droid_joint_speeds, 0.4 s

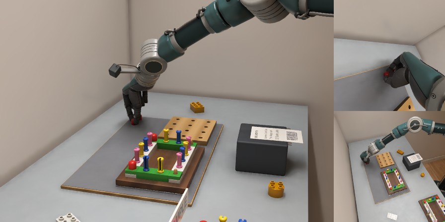R joints 1 96 -60 46 102 -33 66, 177 -869 27, -1 1 -100, -17 -99 -1, 4, tips 15 32 124, 16 59 125, 7 43 71, -10 40 63, -21 39 57. Torso joints 668. Base. Camera 829 74 443, -60 -73 -33, -77 64 0

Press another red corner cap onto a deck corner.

[0.04, 0.37, -0.14, 0.32, 0.19, -0.03, 0.00, 1.00, 0.000, 0.000, 0.000, 0.000, 0.000, 0.000, 0.000, 0.000, -0.008, 0.000, 0.000, -0.006, -0.001, 0.002, -0.005, 0.000, 0.000, 0.000, 0.000]
